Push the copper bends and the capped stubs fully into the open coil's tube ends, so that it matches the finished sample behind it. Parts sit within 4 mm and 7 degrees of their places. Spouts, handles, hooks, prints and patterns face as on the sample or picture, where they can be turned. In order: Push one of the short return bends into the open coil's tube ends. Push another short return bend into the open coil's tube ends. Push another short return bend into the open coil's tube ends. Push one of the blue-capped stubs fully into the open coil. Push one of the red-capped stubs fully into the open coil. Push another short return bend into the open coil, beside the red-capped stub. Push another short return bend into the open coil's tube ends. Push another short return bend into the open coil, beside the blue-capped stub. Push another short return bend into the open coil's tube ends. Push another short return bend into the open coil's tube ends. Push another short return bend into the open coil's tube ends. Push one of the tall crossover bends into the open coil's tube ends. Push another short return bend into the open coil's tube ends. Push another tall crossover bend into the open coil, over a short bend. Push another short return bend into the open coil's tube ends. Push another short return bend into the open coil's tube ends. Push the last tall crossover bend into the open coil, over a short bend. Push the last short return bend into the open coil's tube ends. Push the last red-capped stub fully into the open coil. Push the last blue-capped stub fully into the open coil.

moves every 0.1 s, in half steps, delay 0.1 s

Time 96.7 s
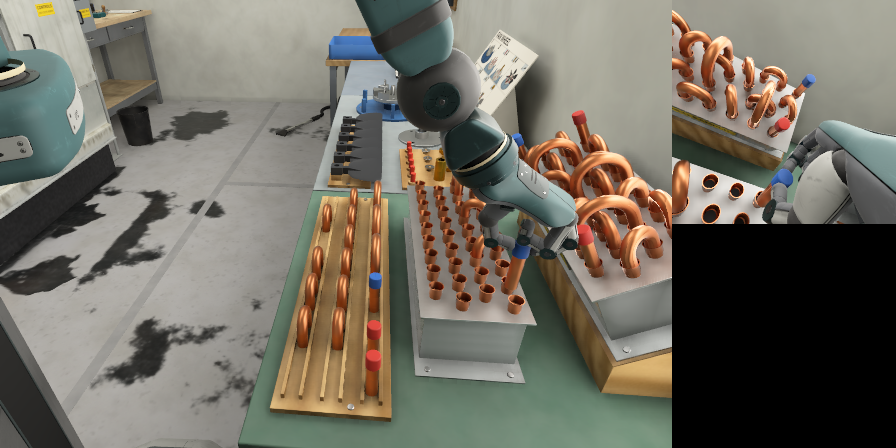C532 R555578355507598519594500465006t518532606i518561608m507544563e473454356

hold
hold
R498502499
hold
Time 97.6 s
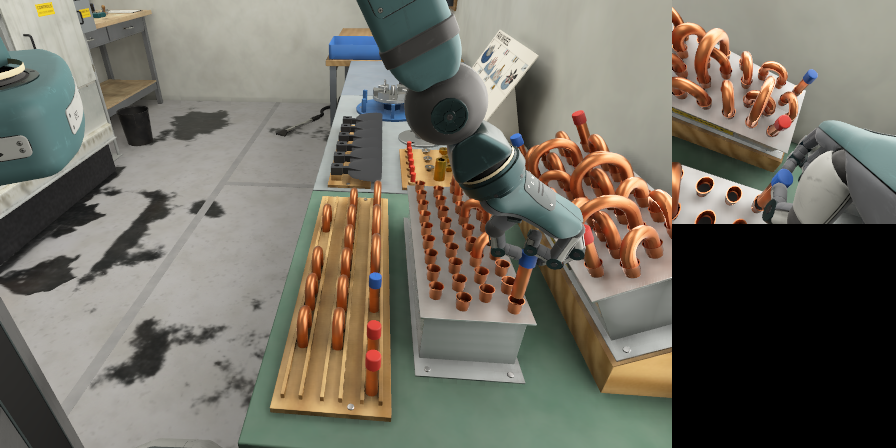C532 R556580354507598519593500464006t518532606i518561608m507544563e475456356

R500512500
R500512500
R500510500
hold
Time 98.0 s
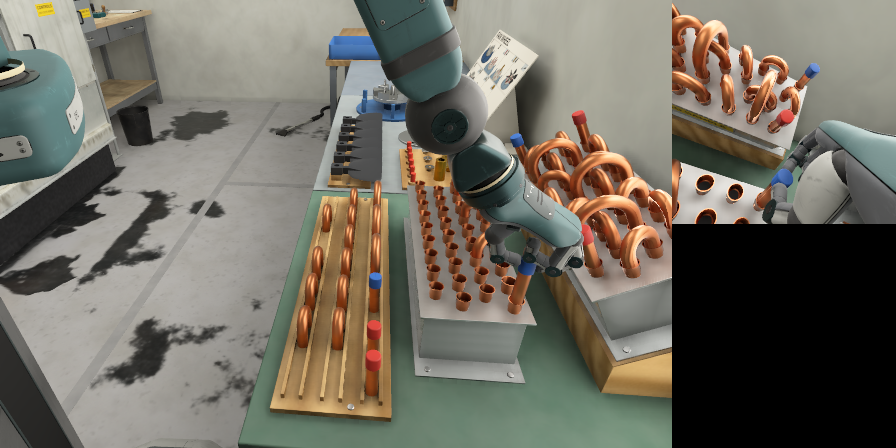C532 R557582354507598520593500463006t518532606i518561608m507544563e476458356

hold
hold
R498504499t499507497i502490495m500501500
R498506499
R498510499
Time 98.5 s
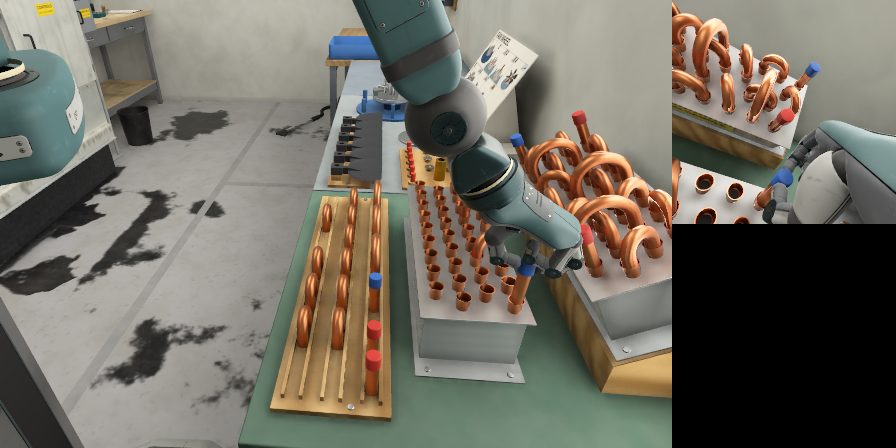C532 R556583354507598520593500463006t518532606i518561608m507545563e476459356

R497512501500500500500t500505497i502492496
Rt500502499i500497499
Rt501499500i500501500
Rt500497501i499503500
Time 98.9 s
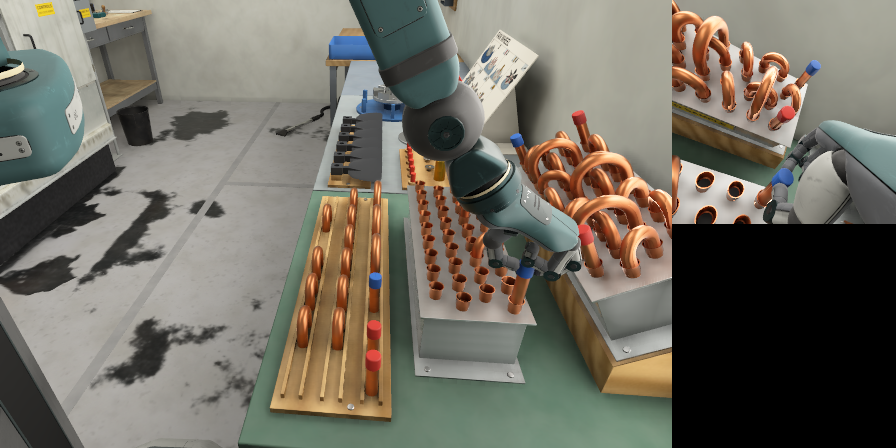C532 R556584354508598520593500463006t518532606i518561608m507545563e476459356

hold
Rt500498500
Rm500499501
R500496500m500499505
R503494499m500499506
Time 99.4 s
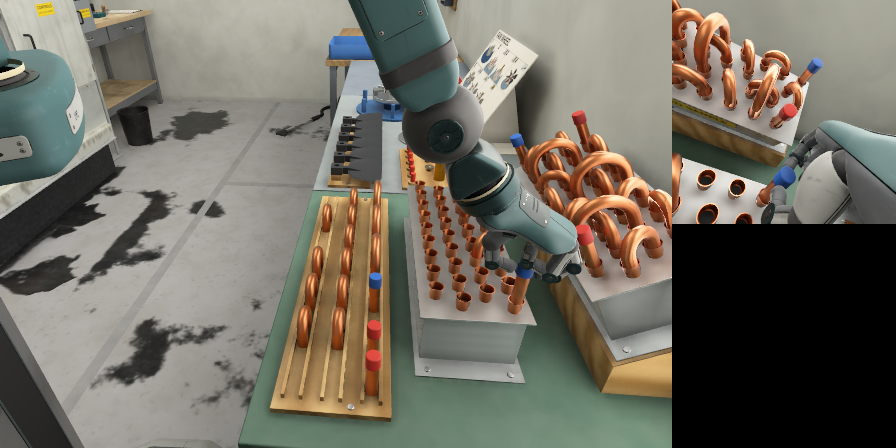C532 R556584354507598520593500463011t518529606i518564607m507545563e476460356

R500492500m500500506
R500490500m500500506
R500482500m499499505
R500474500t500505500i501495500m499499504
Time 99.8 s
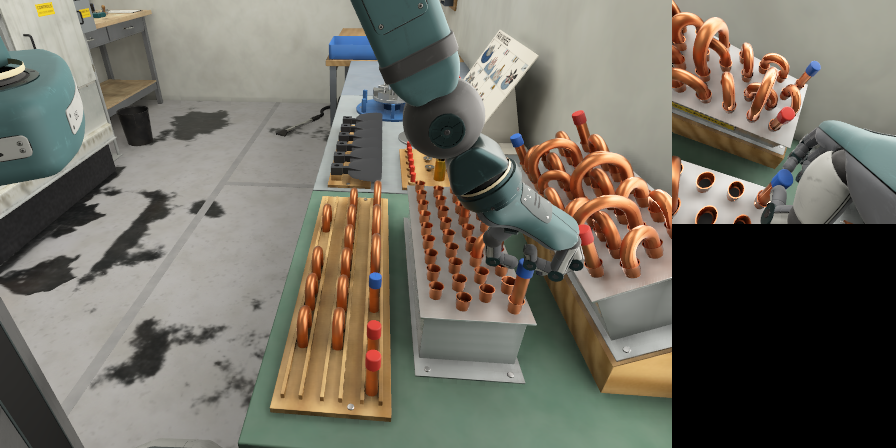C532 R556583354508598520593500463010t518529606i518564607m507544570e476458356

R500478500
R504488502
R504496502i500495500
Rt500501500i500495500
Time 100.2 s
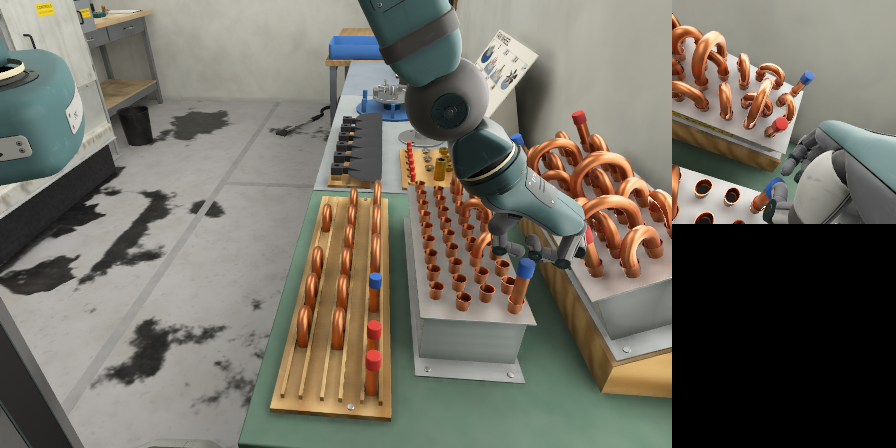C532 R557578354508598520593500463003t518533606i519560608m506543574e474456356

R500500500t500502500i500495500
Rt500503500i501495500
Rt500503500i501495500
Rt500503500
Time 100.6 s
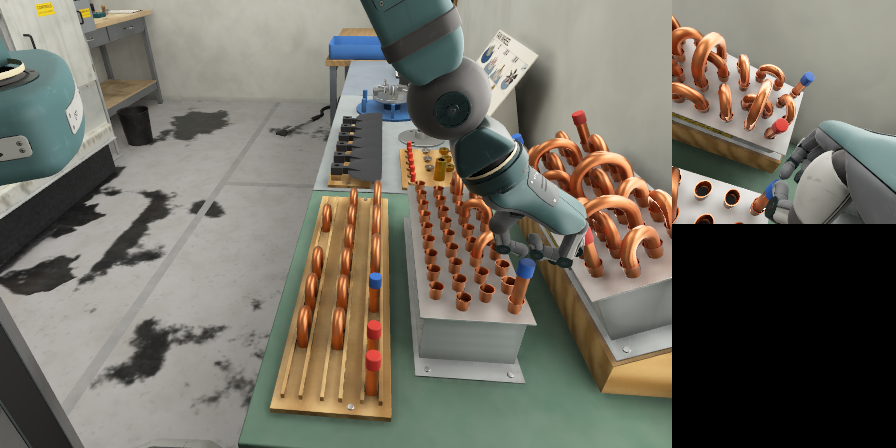C532 R557578354508598520593500463000t518536606i519555608m506543574e474456356

Rt500503500
R500502500t500504500
R500506500t500504500
R500512500t500504500
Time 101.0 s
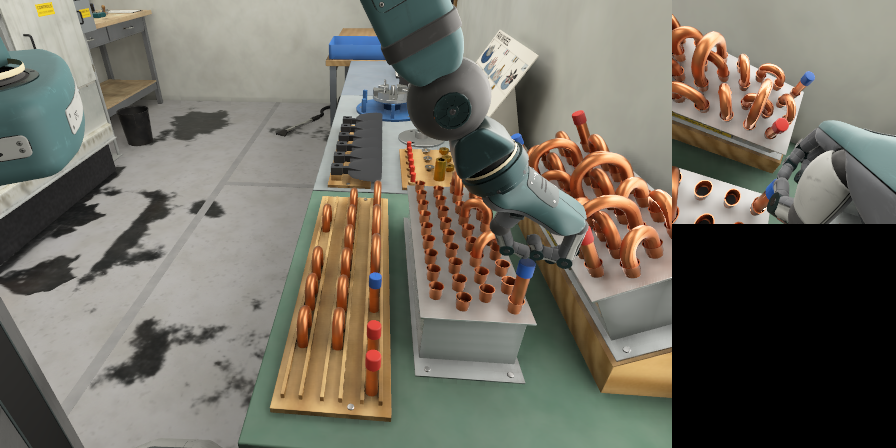C532 R557579354508598520593500463000t518539607i519552608m506543574e474456356

R500520500t500502498i500497498m500501499
R500526500t500501499m500500497
R499532502t501507495i502490494
R501532503t502515491i503485490m500500497
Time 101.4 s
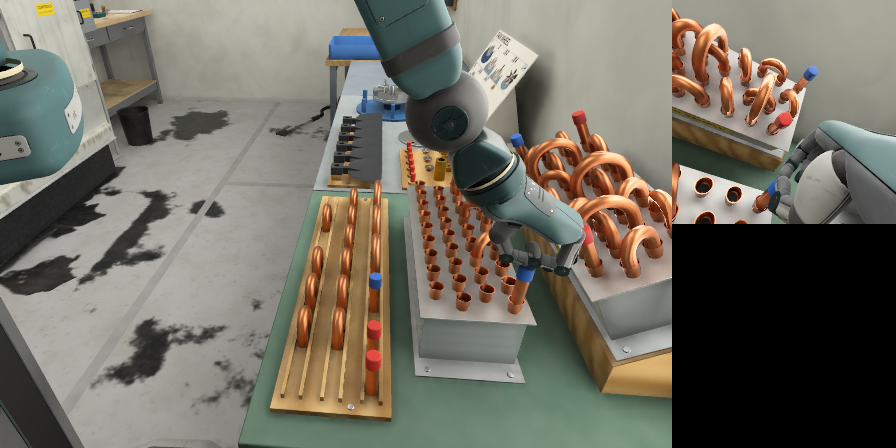C532 R557581354508598520593499463000t518540605i519552607m506543572e476458356

R499534502t503519488i504482487m500500497
R499536502t503519489i504482488m500500497
Rm500500497
Rm500500497
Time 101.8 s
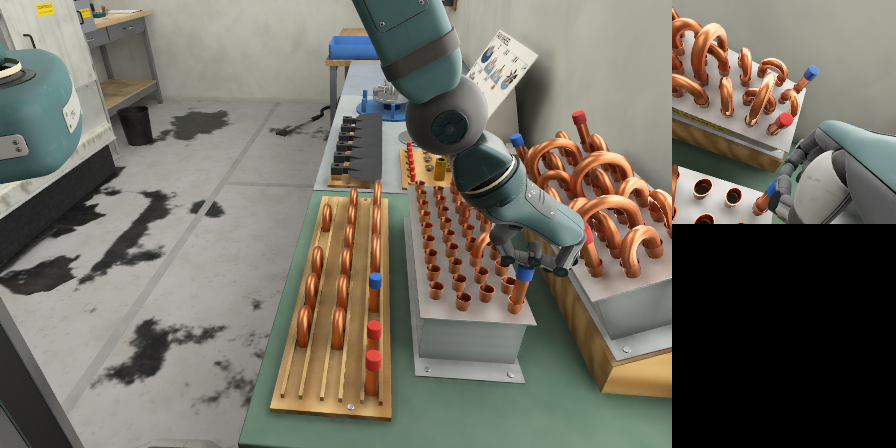C532 R558582354509598519593499463000t518541603i520550605m506543569e476459356

Rm500500497
Rm500500497
Rm500500497
R497532503m500501498
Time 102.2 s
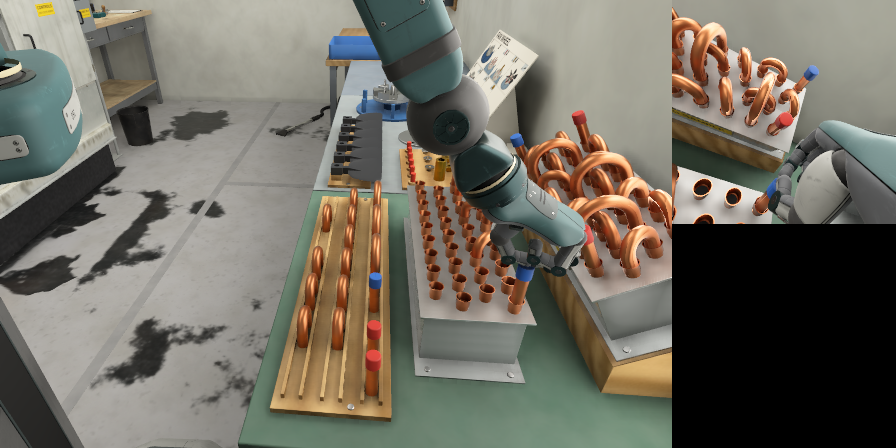C532 R558582354509598520593499463000t518541603i520550606m506544565e476459356

R497520501
R500508500t503518491
R500494500t502511494i502490493m500500502
R500482500t501499500i500504499m500499507
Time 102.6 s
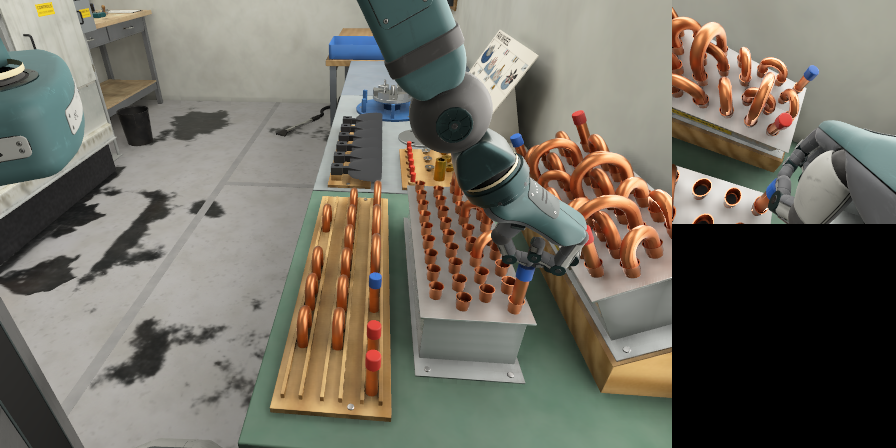C532 R558581353507598520593500463000t518541605i520550607m506544563e476458356

R498478499t500490502i498513501m500499506
R492484499498498499500t500494502i499508501m500500508
R473492493496494500500t499487503i498514501
R447500486490492502500t499490502m500499503
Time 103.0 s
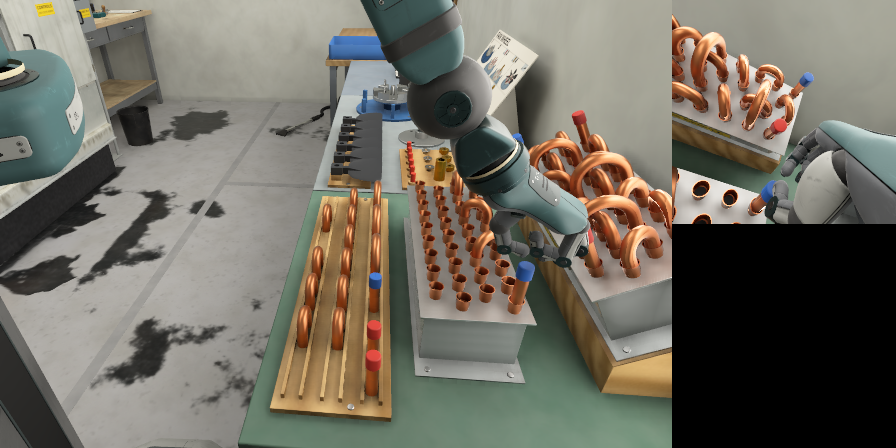C532 R556578353507598518593500464002t518535606i518560608m506543571e474455356

R421504477486486503500i499507500m500500502
R399514472481482505500t500497499
R388534468478480506500
R386556467478480506500
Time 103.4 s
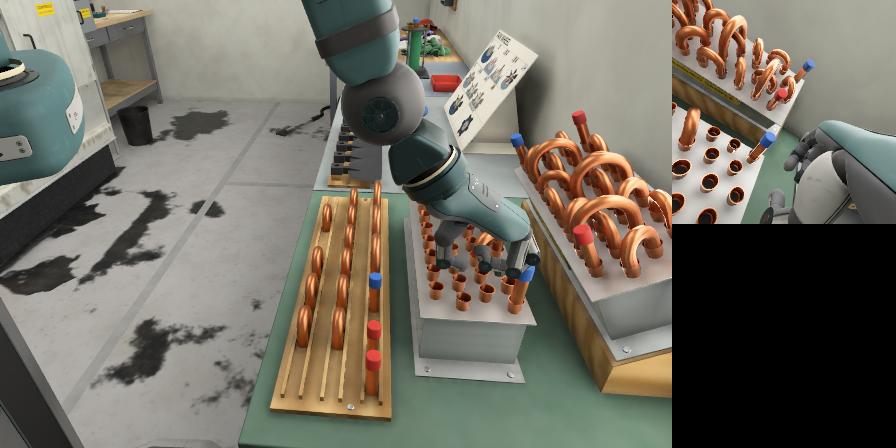C532 R537580347504600507597498475015t517526607i517568608m506543574e469449354

R391572469478482506500
R401576471480484507500
R425562477485488505500
R452542486490492504500
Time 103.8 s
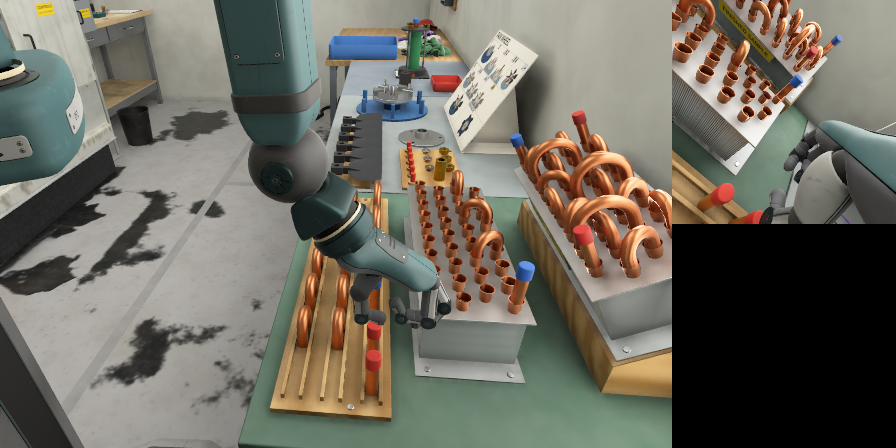C532 R514595340500600492599499488015t517526606i517568608m506543574e472454348

R475522492
R491508496
hold
hold
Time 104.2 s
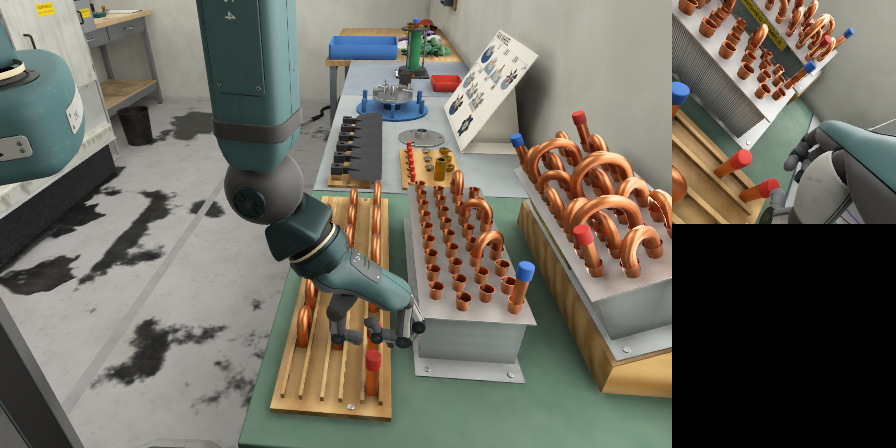C532 R510599339499599489600500491015t518526606i517568608m506543574e474458346

hold
R503506499
R501512498
R502524496
R500532496t500505500i500495500
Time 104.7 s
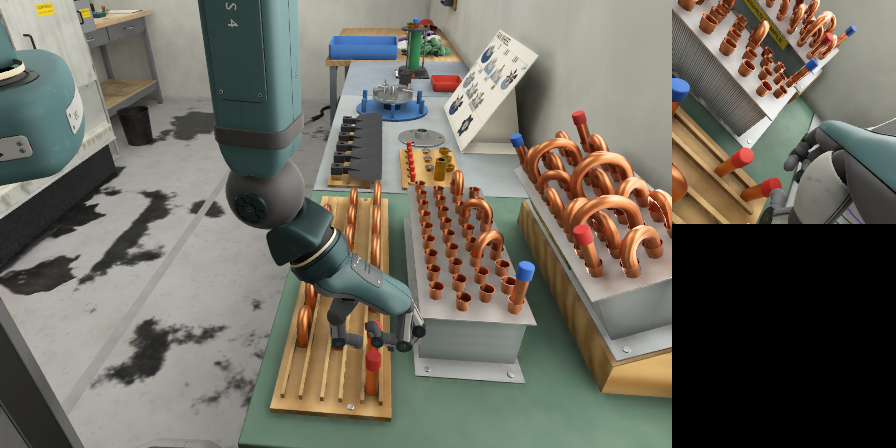C532 R510601338499599488600500491015t518526606i517568608m506543574e475460345

R500526496
R501516498
R500508500i501495500
Rt500501500i501495500
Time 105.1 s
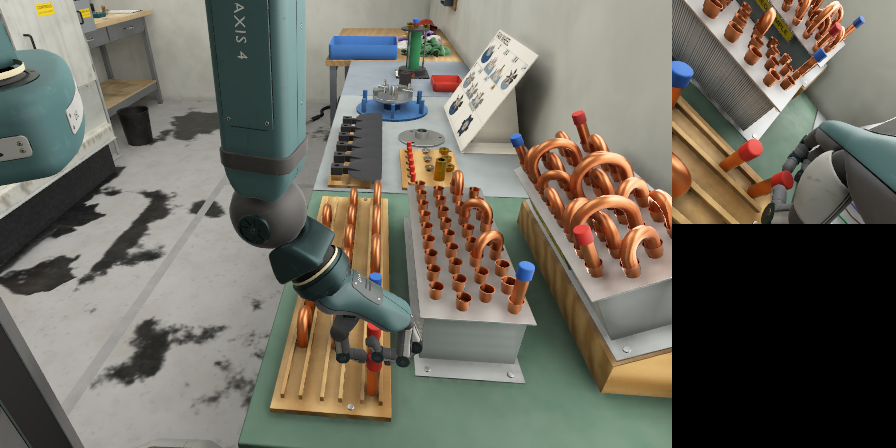C532 R510606338499599488600500490008t518531606i518564608m506543574e477465344

Rt500501500i501495500
Rt500499499i500499499
Rt500502498i500498498m500500498
Rt501505497i501496497m500500497
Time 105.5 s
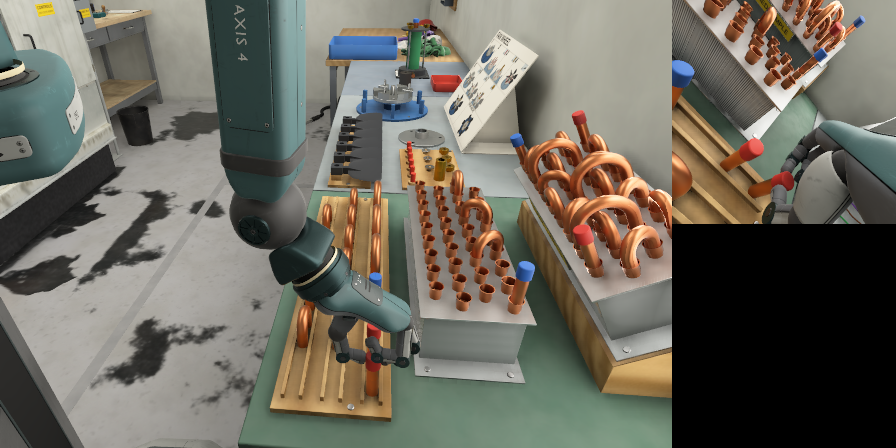C532 R510606338499599488600500490007t517530606i518561608m506543574e477465344

Rm500500497
Rt501506498i501494497m500500497
Rt500504499i501494498m500500497
Rt500502499i500496499m500500497
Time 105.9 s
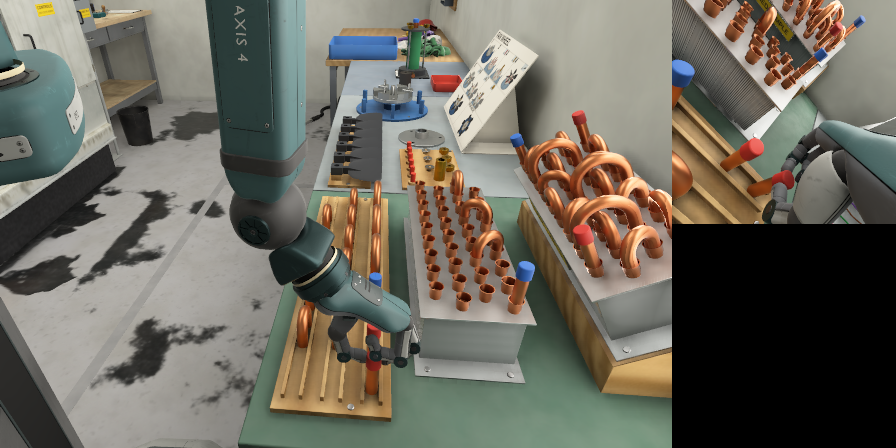C532 R510606338499599488600500490006t518532606i518561607m506543570e477465344

R498498499m500500497
R498494499m500500497
R500482500
R501456503500498500500m500501499
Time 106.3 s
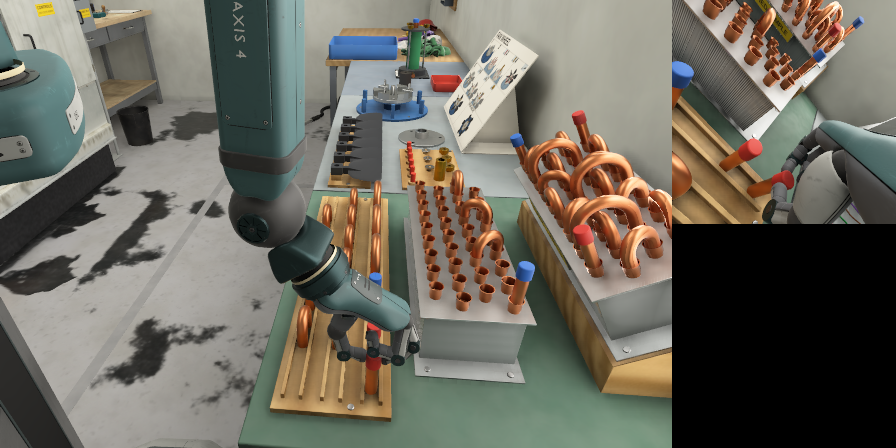C532 R510605338499599488600500490006t518532606i518561608m506544567e477465344

R506430507
R516410524500494500500
R528398547503490499500
R543400573504484500500
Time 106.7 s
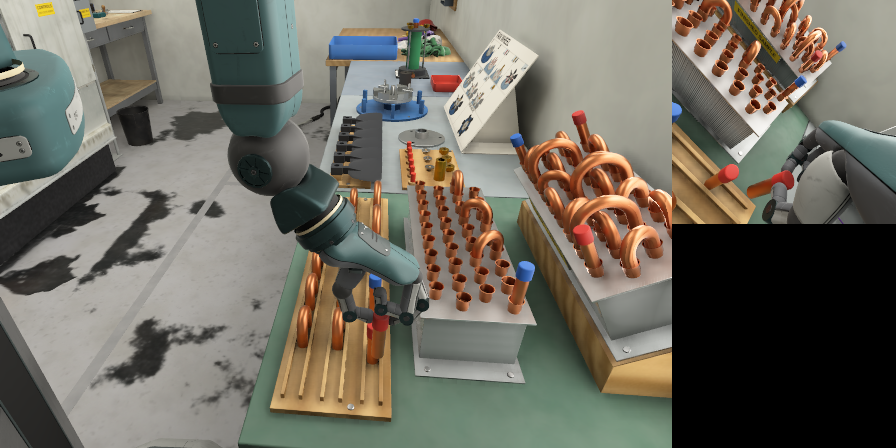C532 R512589341500599488600500494006t518532606i518561608m506544566e470452348

R553414594504480502500t499502499
R560442604504478500500i501495498m500500499
R563468607504478500500t499503498i501494497m500500498
R564488610504478502500t500504498m500500497
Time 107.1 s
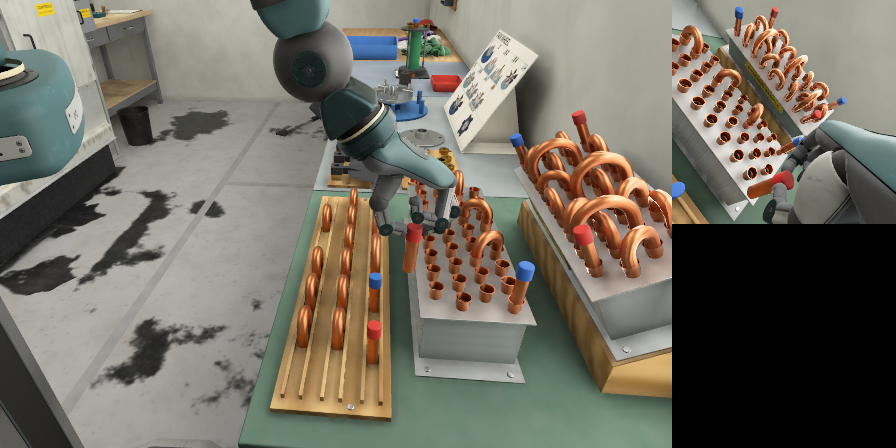C532 R524573361501600491600500509006t518532606i518561608m506544566e461439360

R563498612503478499500i501493497
R563500612503480499500t500505497i501493496
R562502611500480500500t500505498
R562502611500480500500
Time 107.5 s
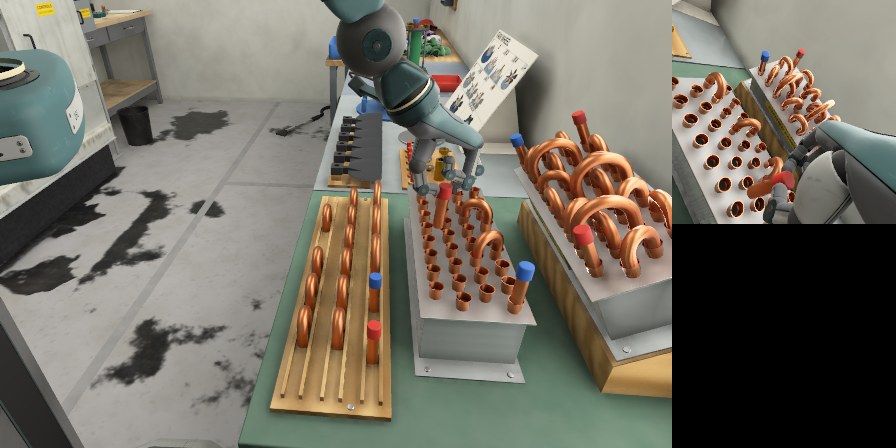C532 R538571385502600492597500524006t518532606i518561608m506544563e464443371

R562502611499480497500
R562500611499480497500
R562502611499480497500
R560506606499480497500
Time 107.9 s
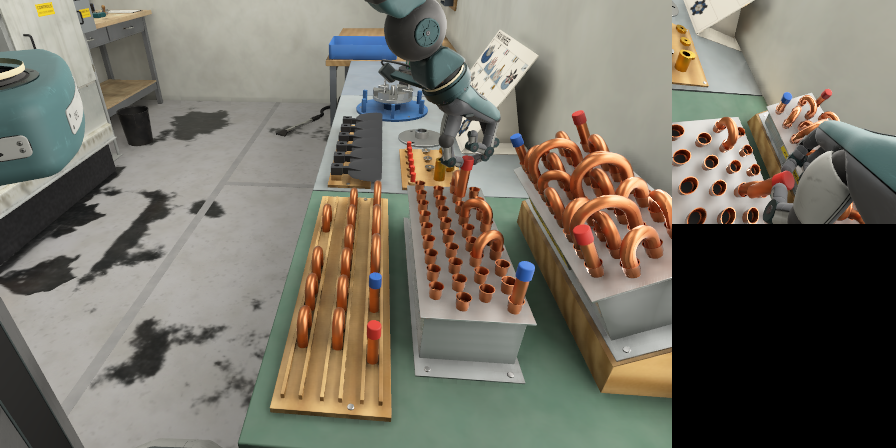C532 R552572408503600491592500539006t518532606i518561608m506544563e469451381

R556512598496482498500
R543526577498486499500
R529538554499492497500
R516534529501496498500
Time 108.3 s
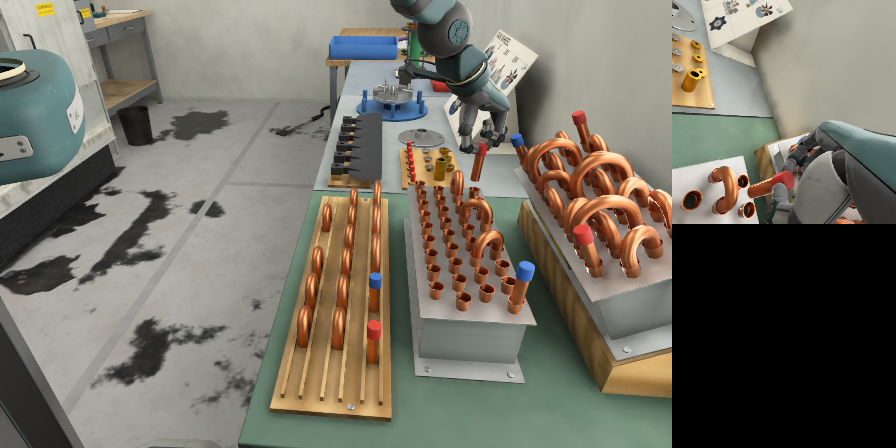C532 R562576427505599489587501550006t518532606i518561608m506544563e474463390

R506520511501498498500
Rt500504498i501494497m500501499
Rt500502499i501495498m500501500
Rt500501499i501496498m500500501
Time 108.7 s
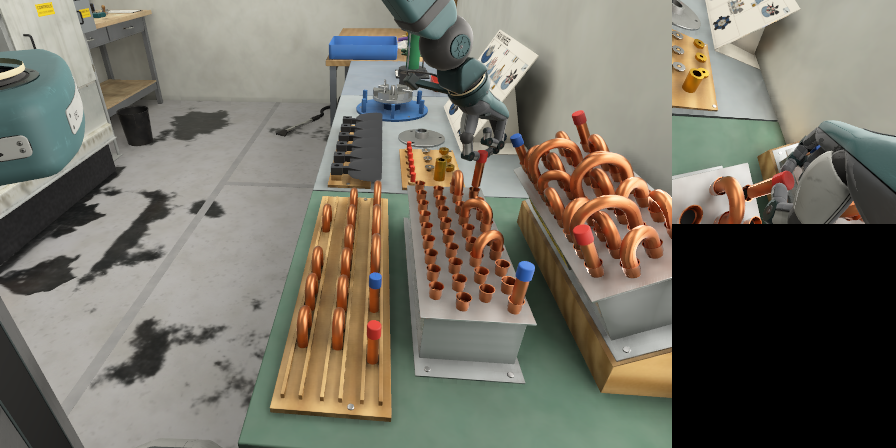C532 R564579429506599489586500551006t518532606i518561608m506545563e476469392

Rm500499502
Rm500499502
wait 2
R500502500
R500504500
R498506499
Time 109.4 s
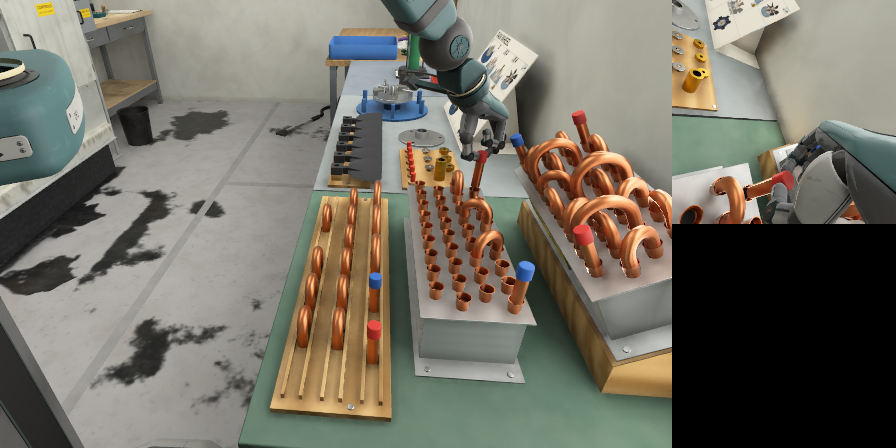C532 R564580429506599490586500551006t518532606i518561608m506544565e476469392

R498510499
R500512500
R500512500
R500508500
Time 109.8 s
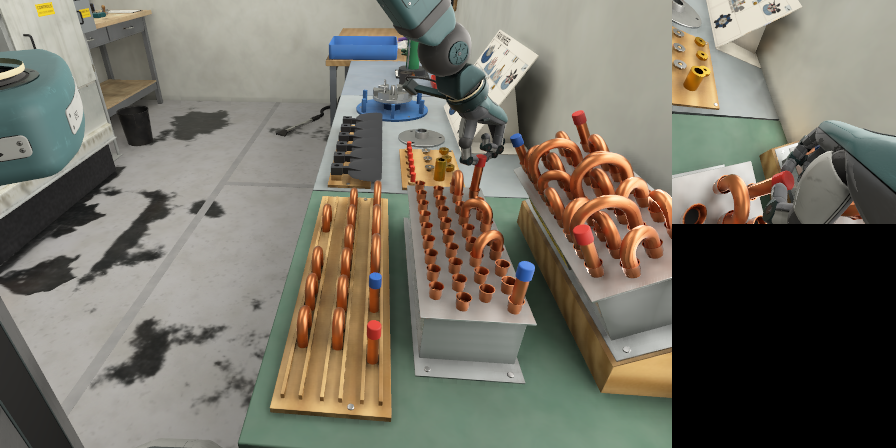C532 R564582429506599490586500551006t518532606i518561608m506544565e476470393

R500506500m500500501
Rt500502499i501495498
Rt500503499i501494498m500500499
Ri501494497m500501498
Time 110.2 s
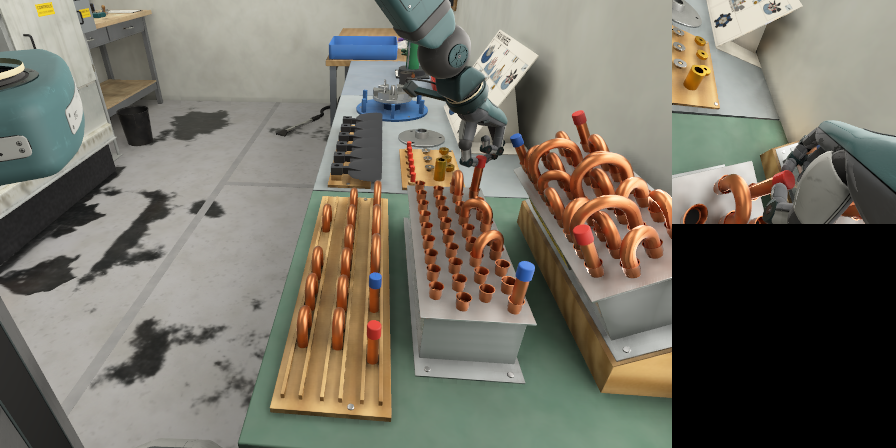C532 R564582430506599490586500551006t518532606i518561608m506544566e477471393

Rt500504498i501493497
Rt500506497i501492496
R499506497t500508496i501490495m500500499
R499508497i502490495
R498510499
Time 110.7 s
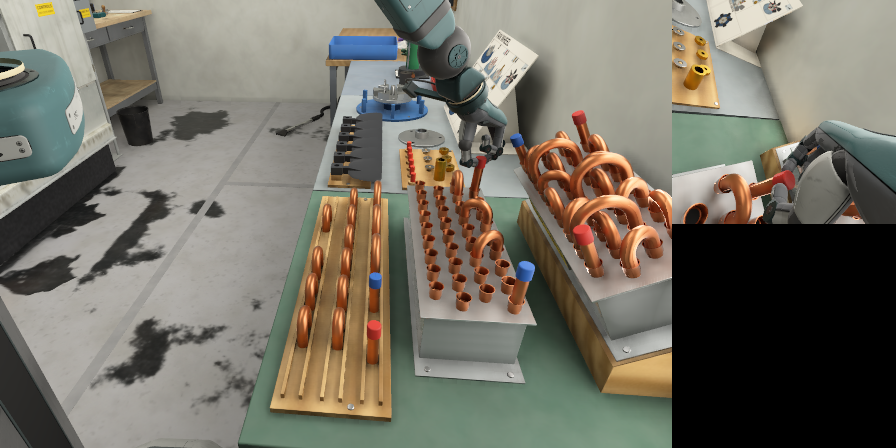C532 R564583429506599490586500551006t518532606i518561608m506545563e477471393

R498512499t500506497i501492496
Rt500502499i500497499
Rt500499500i499501500
Rt500497501i499503500
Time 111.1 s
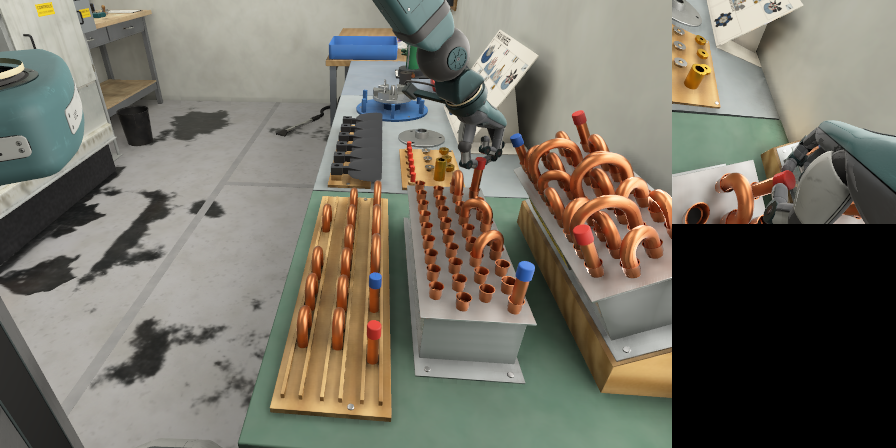C532 R564583429506599490586500551006t517532606i518561607m506545563e477472393

Ri500502500
Rt500498500
Ri500501500m500500502
R500496500m500499505
R500494500
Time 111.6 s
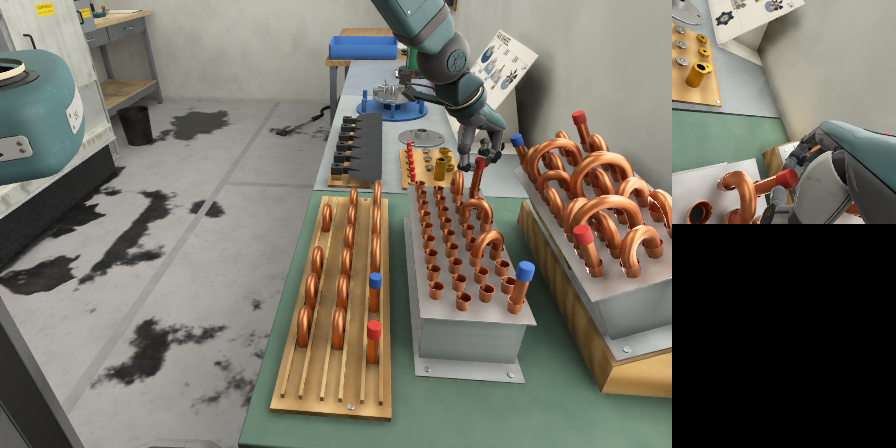C532 R563584429506599490586500551011t517529606i518564608m506545563e477472393

R500492500m500499505
R500490500m500500505
R500482500m500500505
R500474500t500505500i500495500m500500505
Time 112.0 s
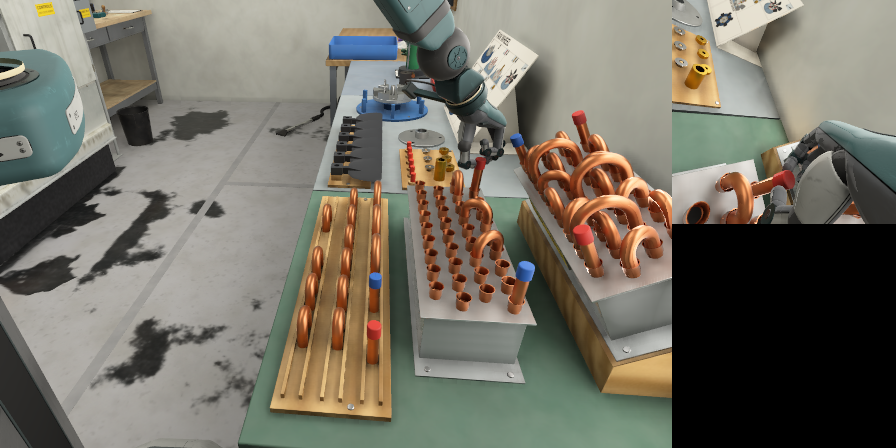C532 R563583429506599490586500551010t517529606i518564608m506544570e477471393

R501478498
R503488497
Ri501495500
Rt500501500i501495500
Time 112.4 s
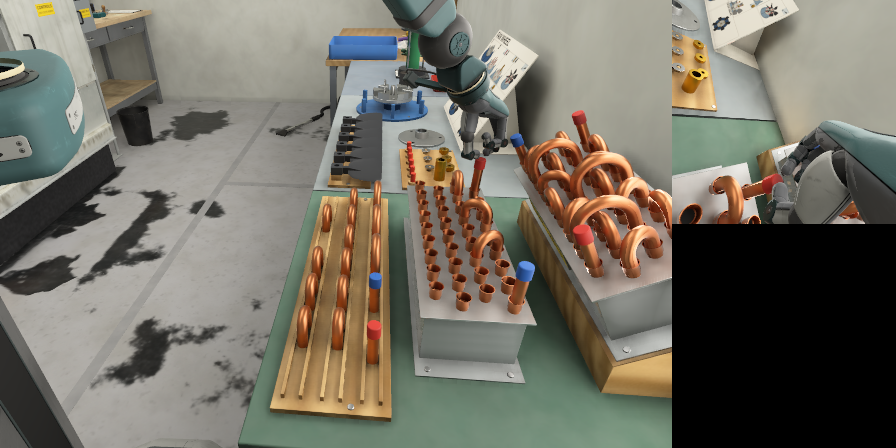C532 R564578429506599489586500551004t518533606i518560608m506543574e476468392

R502500501t500502500i501495500
Rt500503500i500495500
Rt500503500i500495500
Rt500503500
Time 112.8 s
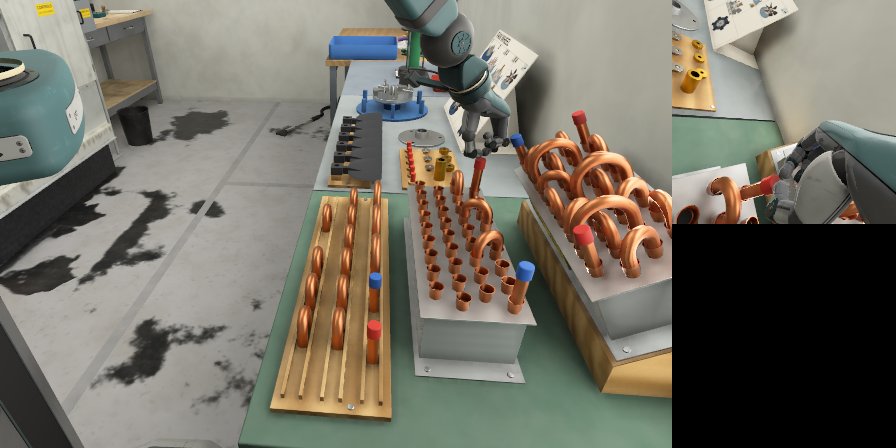C532 R564578429506599489586500551000t517535606i519555608m506544574e476468392

Rt500503500
R500502500t500504500
R500506500t500504500
R501512498t500502500
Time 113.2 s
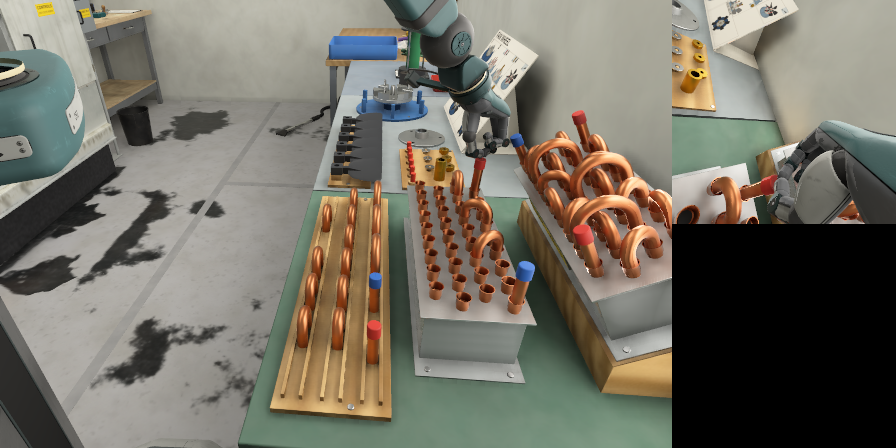C532 R564579429506599489586500551000t517539607i519552608m506544574e476469392

R501518498t501502498i501497498m500500498
R498528499t501505497i501494497m500500497
R499536497t502512493i503488493m500500497
R500536496t503518488i504483488m500500497
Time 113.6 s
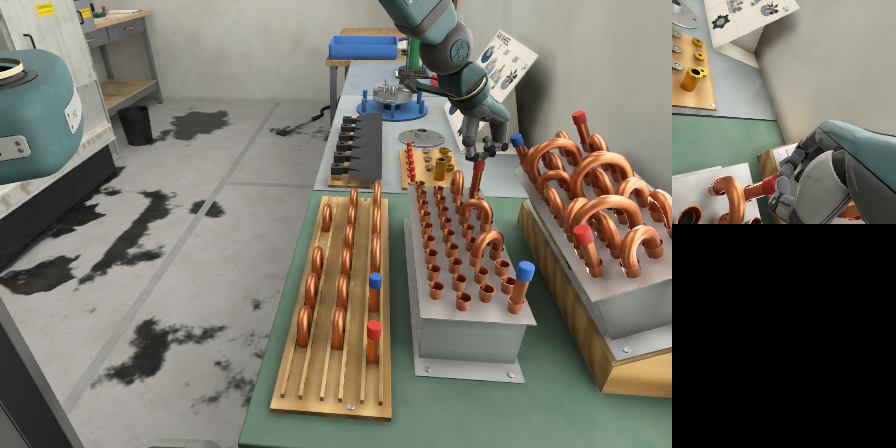C532 R564581429507599490586499551000t518540605i519551606m506544572e476470392

R498536495t503519488m500500497
Rm500500497
R496536494497498503500m500500497
Rm500500497
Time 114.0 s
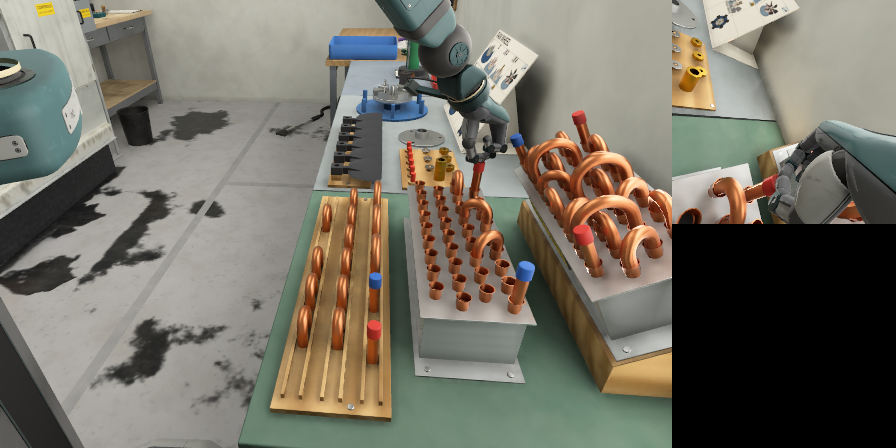C532 R565581430508599490586498551000t518540605i520551606m506544569e477472393

Rm500500497
Rm500500497
Rm500500497
R499534493
